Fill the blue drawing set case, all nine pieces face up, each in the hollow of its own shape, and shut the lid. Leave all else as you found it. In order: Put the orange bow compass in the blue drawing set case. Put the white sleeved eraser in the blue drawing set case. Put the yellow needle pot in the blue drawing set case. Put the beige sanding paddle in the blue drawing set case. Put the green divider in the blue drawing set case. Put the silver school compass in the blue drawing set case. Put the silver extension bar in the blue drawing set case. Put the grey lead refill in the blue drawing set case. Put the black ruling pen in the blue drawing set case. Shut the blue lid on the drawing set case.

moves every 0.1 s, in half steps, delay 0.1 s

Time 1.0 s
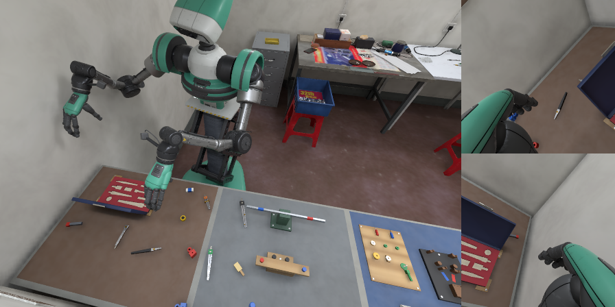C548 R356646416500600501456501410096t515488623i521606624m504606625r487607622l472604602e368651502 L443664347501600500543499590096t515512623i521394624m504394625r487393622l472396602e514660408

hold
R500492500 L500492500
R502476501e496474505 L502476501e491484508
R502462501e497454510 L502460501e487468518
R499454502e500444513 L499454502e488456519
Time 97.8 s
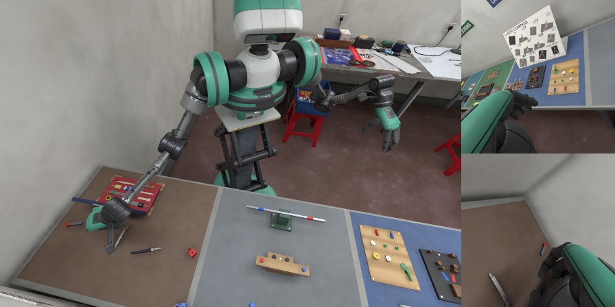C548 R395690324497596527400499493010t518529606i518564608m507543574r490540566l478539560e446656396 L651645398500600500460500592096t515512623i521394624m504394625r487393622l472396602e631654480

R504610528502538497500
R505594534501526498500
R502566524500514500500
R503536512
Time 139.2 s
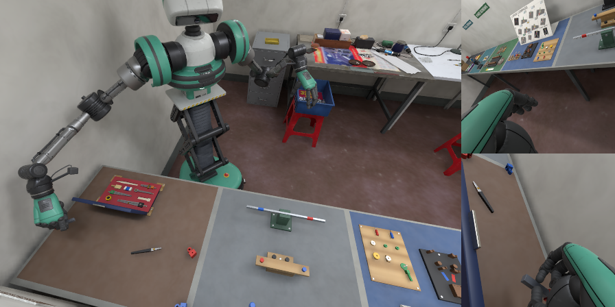C548 R356687328491599494555501417001t518534606i519555608m507545563r490543556l478542550e362633431 L592645467500600500443500582096t515512623i521394624m504394625r487393622l472396602e556654543

R550446530501438498500
R549448534501440498500
R550452540501440498500
R549456544501438498500e494482495
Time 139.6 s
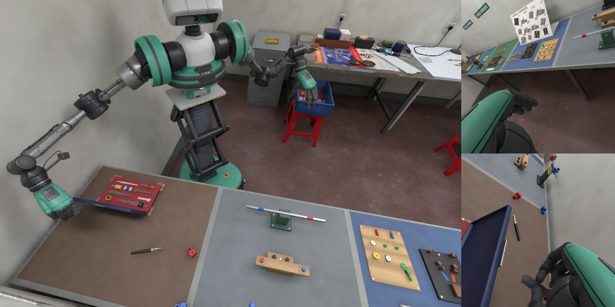C548 R367675334495599490586500450001t518534606i519555608m507545563r490543556l478542550e362629429 L592645467500600500443500582096t515512623i521394624m504394625r487393622l472396602e556654543

R551464546503438500500e495480496
R554474548503440500500
R556488552501440498500
R559504554501438498500
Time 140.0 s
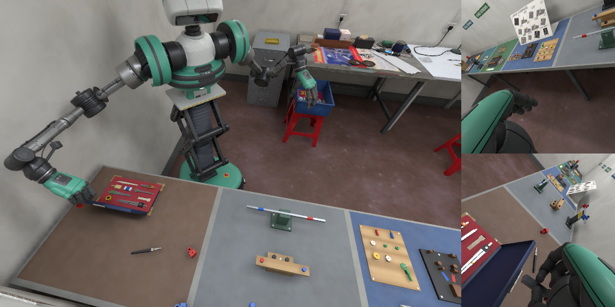C548 R378667343499599489600500493001t518534606i519555608m507545563r490543556l478542550e361626428 L592645467500600500443500582096t515512623i521394624m504394625r487393622l472396602e556654543

R561524556503438500500
R560542553502438501500
R556558552502440501500e504502495
R551568548501440498500e504500491
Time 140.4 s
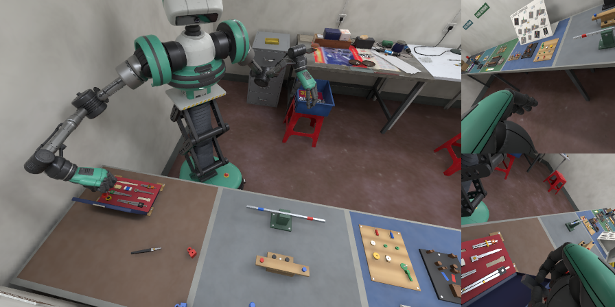C548 R391671354503599490593501538001t518534606i519555608m507545563r490543556l478542550e361628428 L592645467500600500443500582096t515512623i521394624m504394625r487393622l472396602e556654543

R542574544501438498500
R536578539501438498500
R529578534500440500500
R524580531500440500500
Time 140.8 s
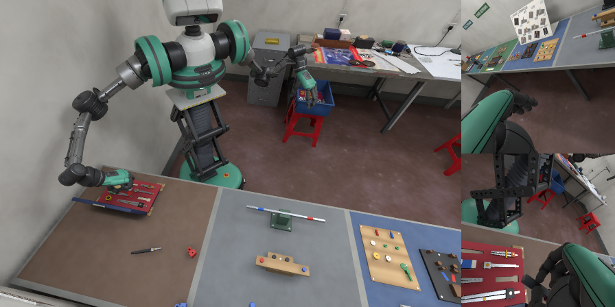C548 R400686364508599493566500575001t518534606i519555608m507545563r490543556l478542550e363628425 L592645467500600500443500582096t515512623i521394624m504394625r487393622l472396602e556655543

R520578527500442500500
R516576525500448500500
R511568518500462500500
R507552510500476500500
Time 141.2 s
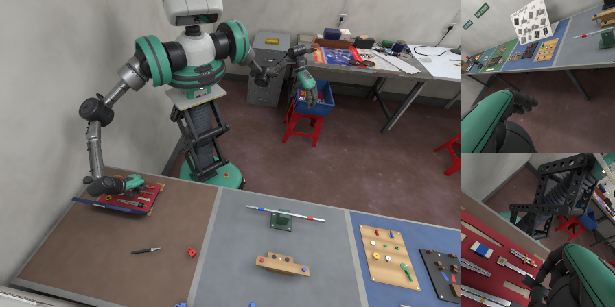C548 R405703370510599497530500595001t518534606i519555608m507545563r490543556l478542550e370634421 L592645467500600500443500582096t515512623i521394624m504394625r487393622l472396602e556654543

R502528504500488500500
hold
R500500500
hold
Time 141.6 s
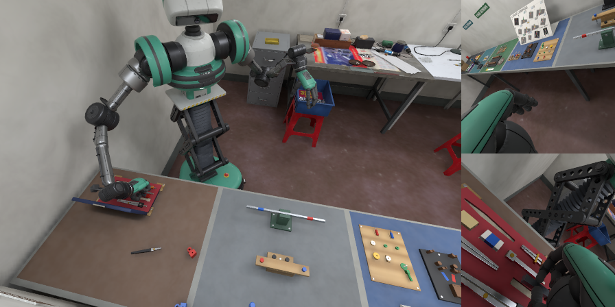C548 R406711371510599498519500598001t518534606i519555608m507545563r490543556l478542550e373637420 L592645467500600500443500582096t515512623i521394624m504394625r487393622l472396602e556654543

R500502500
R494510498503504500500
R490518497504506501500
R491522498504504501500
R496520499
